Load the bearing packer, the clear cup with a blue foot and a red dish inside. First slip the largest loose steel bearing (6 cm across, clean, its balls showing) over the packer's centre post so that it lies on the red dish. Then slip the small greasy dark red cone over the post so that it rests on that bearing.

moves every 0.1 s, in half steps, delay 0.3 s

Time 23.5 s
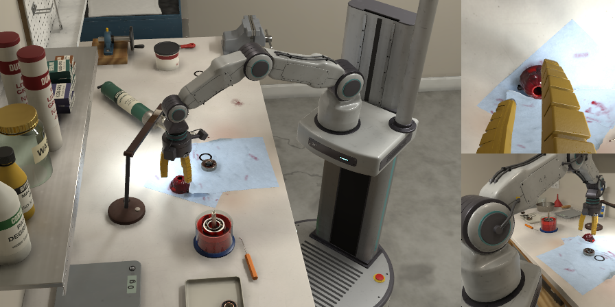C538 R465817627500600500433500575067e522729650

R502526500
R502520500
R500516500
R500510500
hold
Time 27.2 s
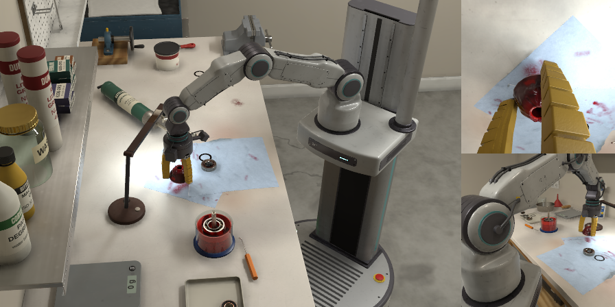C538 R466817627500600500433500575063e522729650

R513436473500492500500
R522438456500484500500
R532448435500478500500
R537458421500474500500
R540466413500472500500
R540466411500470500500
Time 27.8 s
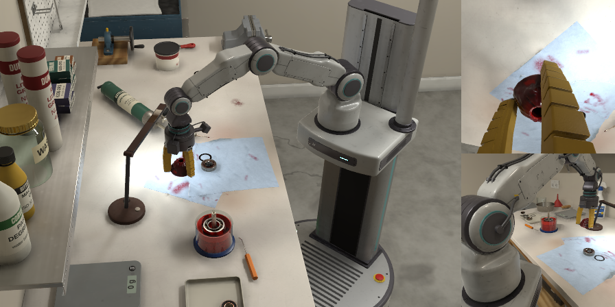C538 R469805621500600500429500570063e526723648

R543470410500470500500
R545474408500470500500
R545482408500470500500
R545490408500470500500
R542498412500472500500
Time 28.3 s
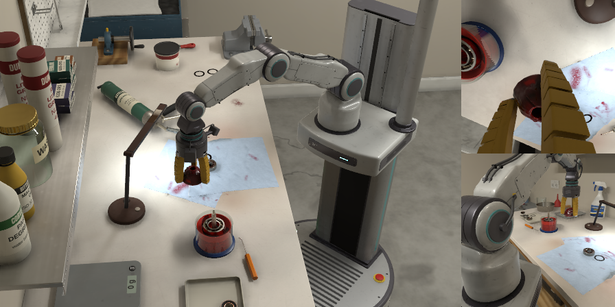C538 R478796601500600500414500552063e533722637

R538504417498474502500
R530506433495478506500
R523504452493484505500
R510500477
R503500494
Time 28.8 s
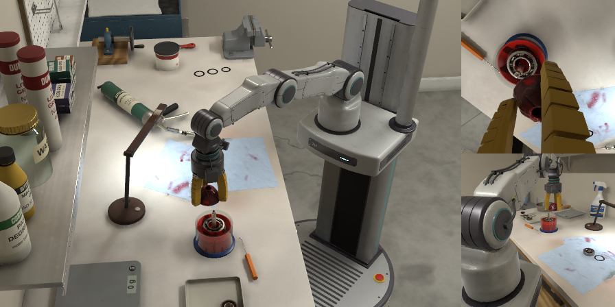C538 R491793574499600500403500524063e538736622

hold
hold
hold
hold
hold
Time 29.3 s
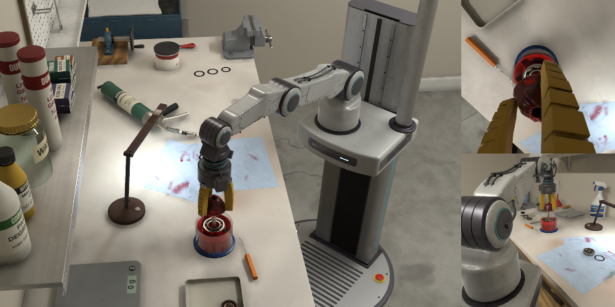C538 R494794567497600497402498518063e540739619

R498498504
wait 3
R502502500
R504506500
R502510500
R500514502
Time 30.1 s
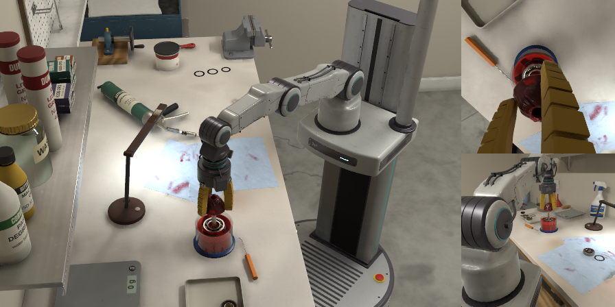C538 R494794567497600497402498518063e540739619

R500522502502500498500
R500526502
R500530502502500498500
R500528502
R500528502
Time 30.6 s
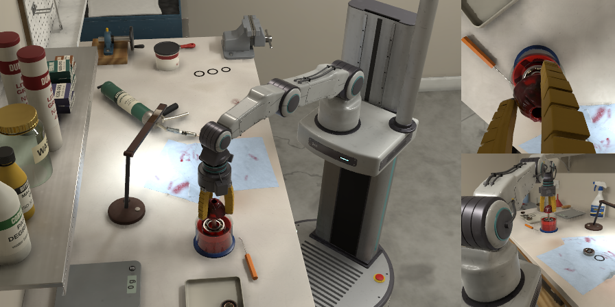C538 R495799567498600498402498518063e540739619

R500524502500500500500
R500522502
R500520502502500498500
R500516502
R500514502
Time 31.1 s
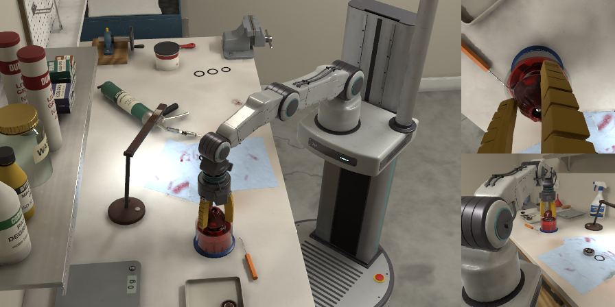C538 R495806567499600498402499518063e539742618

hold
hold
hold
R500500500500500500515
R500500502500500500504
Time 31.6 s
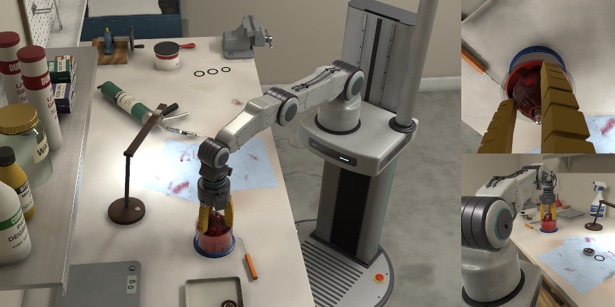C538 R495810567499600499402499518063e539746618

hold
hold
hold
hold
R500488502
R500472502
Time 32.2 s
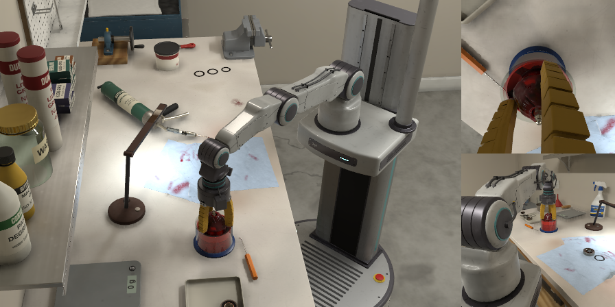C538 R495810567499600499402499518063e539746618

R500454502498500502534
R500444502496500504500
R503436506498500502500
R511432513502500498500
R514438517
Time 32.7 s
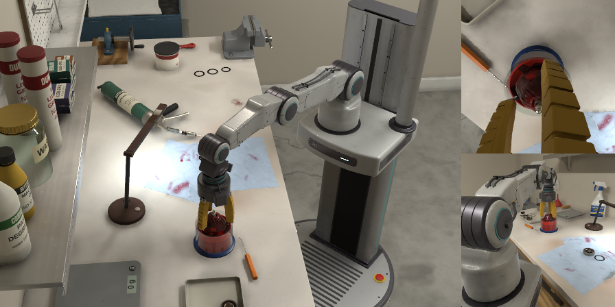C538 R494805567499600499402499518067e539744618

R516452520504500496500
R513470515
R505488509
hold
hold
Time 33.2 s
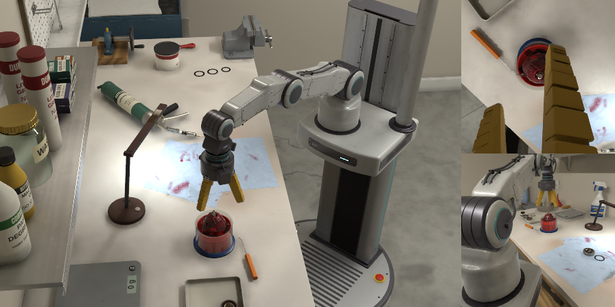C538 R497788570499600499402499518099e541733621

hold
hold
hold
hold
hold
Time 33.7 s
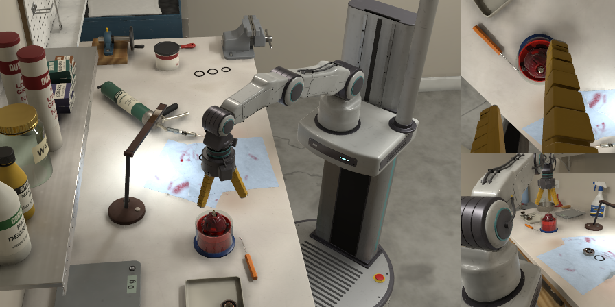C538 R498787571500600500402500518101e542731621

hold
hold
hold
hold
hold
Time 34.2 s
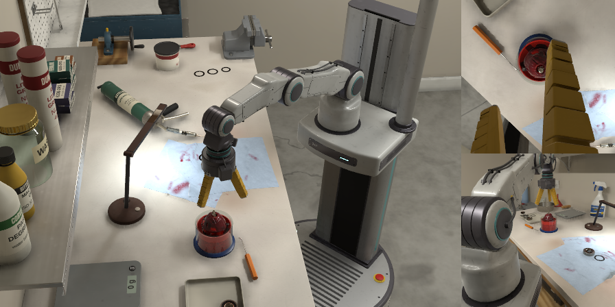C538 R498787571500600500402500518101e541731621

done
